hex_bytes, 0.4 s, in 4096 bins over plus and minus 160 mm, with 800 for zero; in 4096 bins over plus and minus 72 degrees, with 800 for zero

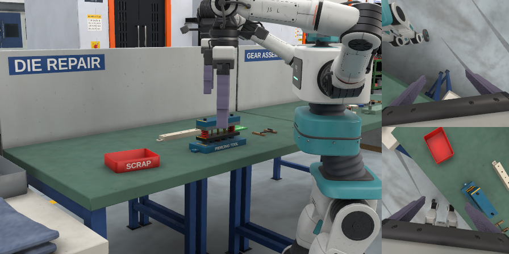R 62 183 1497, 0 100 0, 10 0 99, 128. L 77 194 1021, 0 100 0, -10 0 -100, 128. Base. Camera 448, 0 21 98, 100 -1 0

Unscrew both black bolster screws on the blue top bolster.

8008008008008008000007F5802801800800800000800800677
